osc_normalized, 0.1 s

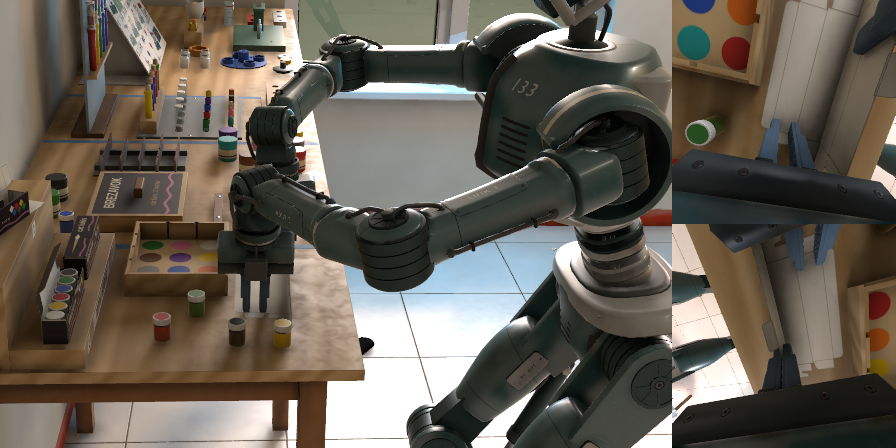R 440 -82 50, -12 8 -99, 99 -3 -12, 0. L 494 23 14, 1 -21 -98, -100 2 -1, 14. Base. Camera 536 1478 780, -10 -91 -40, -99 9 4

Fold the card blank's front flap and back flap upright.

[0.029, 0.001, -0.016, 0.005, 0.024, -0.004, 1.00, 0.000, 0.000, 0.000, 0.000, 0.000, 0.000, 0.75, 0.000, 0.000, 0.000]
